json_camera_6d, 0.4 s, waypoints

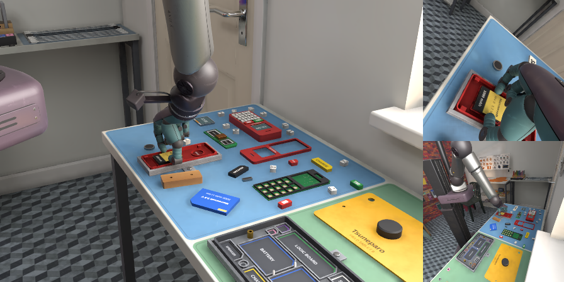R -89 36 984, 0 91 41, -43 -37 82, 20, tips 17 22 107, 17 70 108, 6 45 63, -10 43 56, -22 42 51. Base. Camera 450, 0 -91 -41
{"arm": {"position": [-0.089, 0.036, 0.984], "rotation": [-0.901, 0.181, -0.394, -0.433, -0.370, 0.822], "gripper": 0.020, "thumb": [0.017, 0.022, 0.107], "index": [0.017, 0.070, 0.108], "middle": [0.006, 0.045, 0.063], "ring": [-0.010, 0.043, 0.056], "little": [-0.022, 0.042, 0.051]}, "base": [0.000, 0.000, 0.000]}

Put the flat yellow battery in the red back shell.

{"arm": {"position": [-0.089, 0.036, 0.984], "rotation": [-0.901, 0.181, -0.394, -0.433, -0.370, 0.822], "gripper": 0.025, "thumb": [0.017, 0.019, 0.107], "index": [0.016, 0.072, 0.108], "middle": [0.006, 0.044, 0.063], "ring": [-0.010, 0.043, 0.056], "little": [-0.021, 0.041, 0.051]}, "base": [0.000, 0.000, 0.000]}
